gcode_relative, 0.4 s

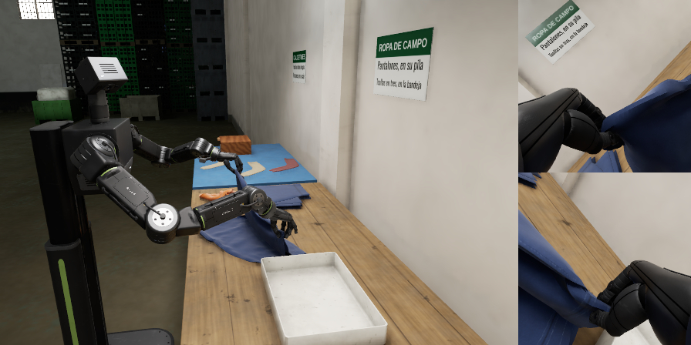R 666 -218 911, 13 5 -99, 94 31 14, 1, tips 13 23 104, 18 37 103, 3 37 104, -10 38 102, -23 71 92. L 555 174 1030, 48 -12 -87, -84 23 -49, 0, tips 14 -30 105, 18 -42 105, 4 -42 106, -10 -39 102, -23 -40 91. Base. Camera 407 -1359 1470, 15 95 -28, 99 -16 -1

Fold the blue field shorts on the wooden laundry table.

T1 G91 G1 X-4.5 Y-3.5 Z-5.5 A0.0 B0.1 C1.2 S0.0
T2 G91 G1 X-24.3 Y-6.2 Z-10.2 A0.5 B2.2 C-1.2 S0.0
